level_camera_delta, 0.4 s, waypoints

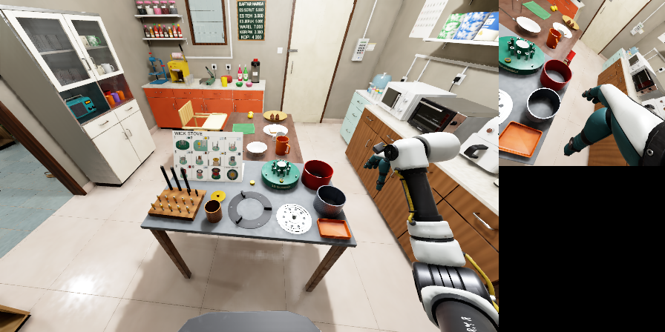R 461 426 456, 0 100 1, 20 -1 98, 96, tips 15 -12 123, 21 106 124, 4 106 125, -13 107 122, -28 104 102. Base. Head -1 39. Camera 727, 0 64 77, 100 0 0

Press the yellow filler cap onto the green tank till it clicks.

R508598483500514499500i500500500r500500500 B500500500
